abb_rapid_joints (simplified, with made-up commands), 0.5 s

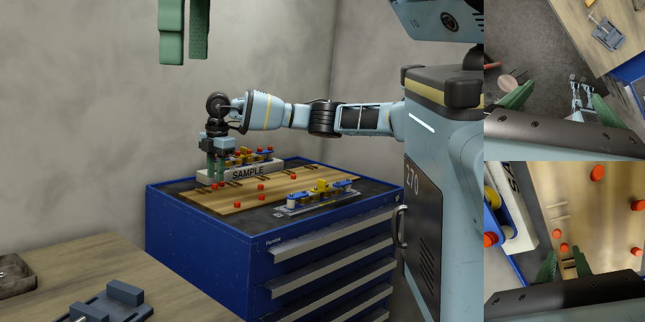R joints 78 51 -61 64 -107 96 -40, 532 -477 1011, 0 0 -100, -75 66 0, 32. L joints -19 146 40 67 136 -106 16, 440 362 1399, 0 0 -100, 0 -100 0, 110. Torso joints 516. Base. Camera 331 850 1418, 9 -96 -26, -99 -11 6
T_ROB_R: MoveAbsJ [78.2,51.4,-61.4,64.1,-106.5,96.3,-39.6], v10, fine, tool0;
T_ROB_R: g_MoveTo 31.7;
T_ROB_L: MoveAbsJ [-19.2,146.0,40.2,66.5,135.6,-105.8,16.1], v10, fine, tool0;
T_ROB_L: g_MoveTo 110.0;
Set_torso [516.2];
Set_base [0.0,0.0,0.0];

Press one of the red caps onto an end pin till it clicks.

T_ROB_R: MoveAbsJ [77.4,51.4,-61.7,64.0,-106.8,95.0,-39.6], v20, fine, tool0;
Set_base [0.1,-0.1,0.0];
